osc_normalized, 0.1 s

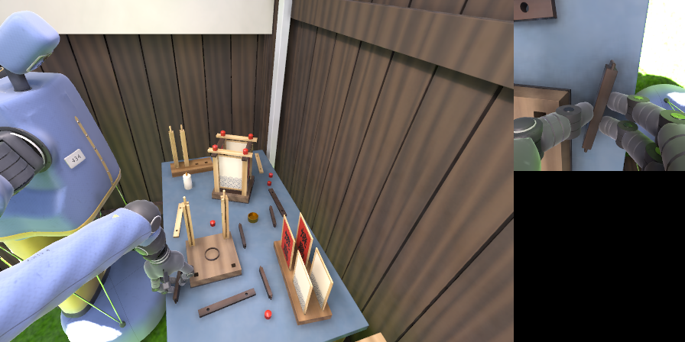R 510 -315 811, 9 11 -99, -95 -28 -12, 8, tips 0 -18 176, 15 17 177, -15 10 178. Base. Camera 735 -776 1626, 4 80 -60, 100 -1 5

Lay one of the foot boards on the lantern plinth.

[-0.001, 0.003, 0.108, 0.001, 0.000, 0.007, 1.00, 0.000, 0.000, 0.000, 0.000, 0.000, 0.000, 0.000, 0.000, 0.000, 0.000, 0.000, 0.000]
